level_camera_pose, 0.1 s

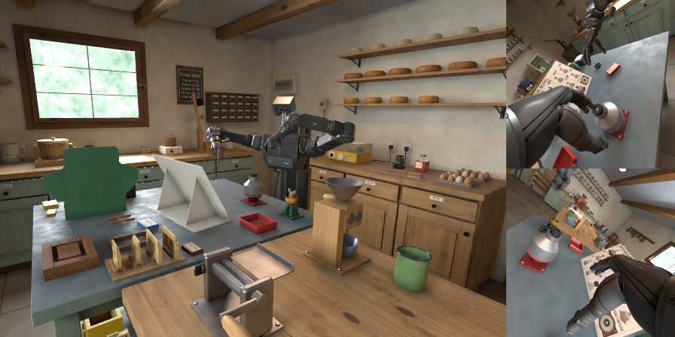R -183 289 1624, 6 97 -25, 23 -26 -94, 81, tips 13 -10 103, 20 89 104, 5 90 105, -8 34 56, -18 32 50. L 109 224 1515, 0 100 0, 100 0 0, 53, tips 13 -6 104, 20 -72 106, 5 -72 105, -8 -34 55, -18 -33 50. Base. Camera 491, 0 20 98, 100 -2 0
R454572656506597475523474406081t500500500i500500500m500500500r500500500l500500500 L527556629500600500600500500053t500500500i500500500m500500500r500500500l500500500 B500500500

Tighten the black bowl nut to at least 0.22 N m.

done
